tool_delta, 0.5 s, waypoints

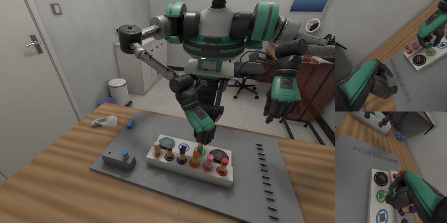R 125 414 393, 0 100 -1, 66 -1 -75, 8, tips 15 30 124, 15 62 126, 7 44 74, -10 40 66, -21 39 60. L 342 321 415, 0 100 1, 31 -1 95, 15, tips 15 -26 125, 16 -68 126, 6 -43 74, -10 -40 66, -21 -39 60. Base. Camera 1292, 0 59 81, 100 0 0

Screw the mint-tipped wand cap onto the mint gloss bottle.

R500500500500500501492t502516496i503485495m500500495r500500495l501500496 L500500500t500500500i500500500m500500500r500500499l500500500 B500500500
